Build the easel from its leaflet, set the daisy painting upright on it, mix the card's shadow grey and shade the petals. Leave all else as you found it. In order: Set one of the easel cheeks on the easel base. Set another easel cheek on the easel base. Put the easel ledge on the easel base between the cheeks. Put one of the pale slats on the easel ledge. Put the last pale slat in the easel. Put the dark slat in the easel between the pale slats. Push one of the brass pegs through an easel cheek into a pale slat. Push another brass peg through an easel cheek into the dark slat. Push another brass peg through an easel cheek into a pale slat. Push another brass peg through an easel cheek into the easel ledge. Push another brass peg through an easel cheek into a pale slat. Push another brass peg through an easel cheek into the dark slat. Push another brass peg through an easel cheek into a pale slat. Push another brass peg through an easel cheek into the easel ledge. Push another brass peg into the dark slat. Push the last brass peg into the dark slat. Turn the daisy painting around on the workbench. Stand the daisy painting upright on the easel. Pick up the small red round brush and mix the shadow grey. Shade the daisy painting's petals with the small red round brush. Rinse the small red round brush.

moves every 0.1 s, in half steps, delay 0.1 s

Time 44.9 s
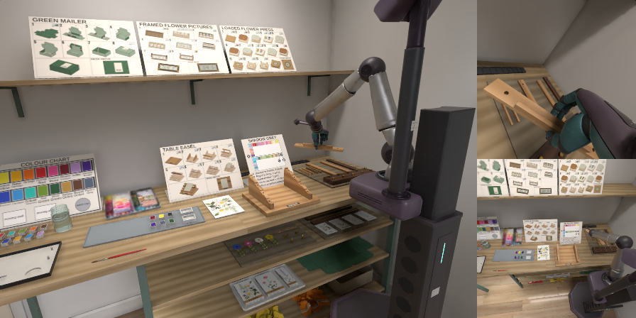C516 R610590619509598518553480583026t515526624i523566625m506567625r490542556l478542551e638491532

R435500387510462494500
R435498387509464496500
R436500385511464497500
R436500385511462499500
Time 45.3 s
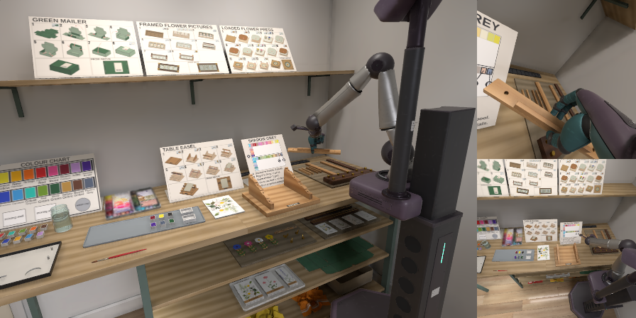C516 R599590600508596526532473591026t515526624i523566625m506567625r490542556l478542551e641488523

R438500386513462499500
R438500386513462499500
R438502386513462499500
R435508387511462499500
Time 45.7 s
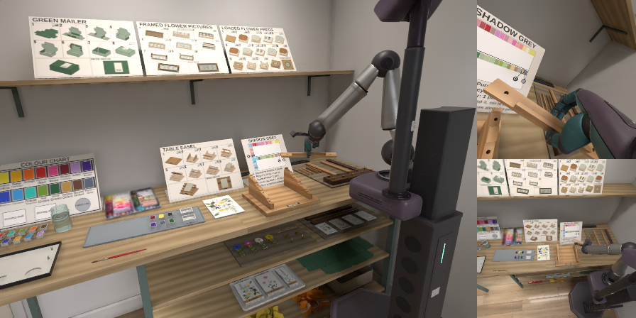C516 R587590581503594534511465593026t515526624i523566625m506567625r490542556l478542551e643487518

R437520389511462499500
R438532392510464500500e447512505
R443546397512466503500e428520509
R446558402510466502500
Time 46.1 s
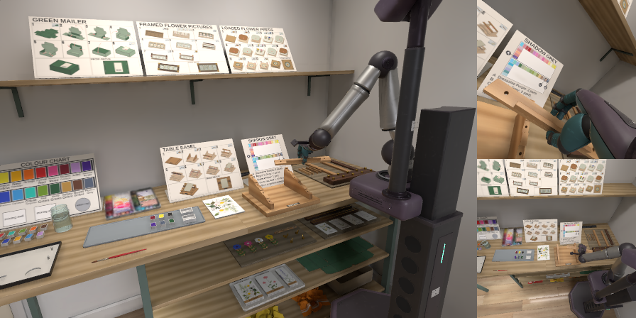C516 R575593562495591541490459591026t515526624i523566625m506567625r490542556l478542551e638488516

R448568404510468502500
R449574407510468502500
R451578416509470504500
R456582429507472504500
